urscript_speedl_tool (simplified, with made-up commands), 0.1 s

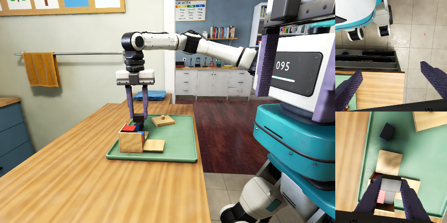R -112 232 629, 1 100 0, 100 -1 -2, 41. L 203 82 290, 0 100 0, 10 0 -100, 128. Base. Camera 350, 0 33 94, 100 1 0

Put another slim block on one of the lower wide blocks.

right: speedl(in_tool([-0.009, -0.008, 0.001, 0.01, -0.04, 0.06]), a=5)
right: rq_move(181)
left: speedl(in_tool([0.000, 0.000, 0.000, 0.00, 0.00, 0.00]), a=5)
left: rq_move(0)
set_base([0.000, 0.000, 0.00])
